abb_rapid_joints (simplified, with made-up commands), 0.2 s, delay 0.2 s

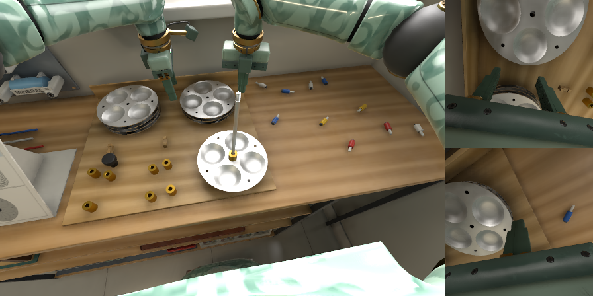R joints 104 24 -93 74 -122 107 30, 603 -142 92, 0 0 -100, -26 -97 0, 0. L joints 112 6 -111 53 141 -94 -20, 633 58 93, 0 -5 -100, -100 2 0, 62. Torso joints 238. Base. Camera 179 -12 439, 54 -9 -84, -17 -99 0
T_ROB_R: MoveAbsJ [104.4,24.1,-92.6,73.6,-121.9,107.5,30.2], v10, fine, tool0;
T_ROB_R: g_MoveTo 0.0;
T_ROB_L: MoveAbsJ [112.4,5.7,-111.3,52.8,140.8,-93.6,-20.0], v10, fine, tool0;
T_ROB_L: g_MoveTo 62.1;
Set_torso [238.1];
Set_base [0.0,0.0,0.0];

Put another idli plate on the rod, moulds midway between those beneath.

T_ROB_R: MoveAbsJ [104.1,24.1,-92.6,73.7,-122.0,107.2,30.4], v10, fine, tool0;
T_ROB_R: g_MoveTo 0.2;
T_ROB_L: MoveAbsJ [112.1,5.5,-111.4,52.5,140.1,-93.2,-20.1], v10, fine, tool0;
